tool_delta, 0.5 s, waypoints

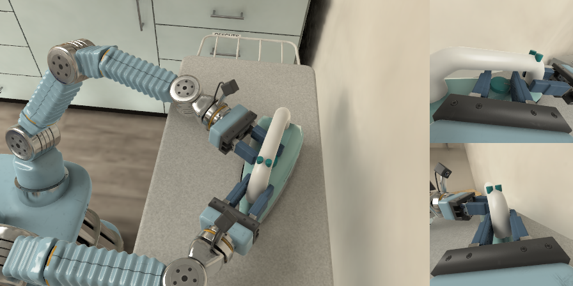R 95 609 385, 57 -1 82, 82 -6 -57, 35. L 124 602 454, 75 9 -65, -65 0 -76, 40. Camera 1574, 2 78 63, 100 -2 0

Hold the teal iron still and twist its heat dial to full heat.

R497501500500499500495 L498497498519499499515
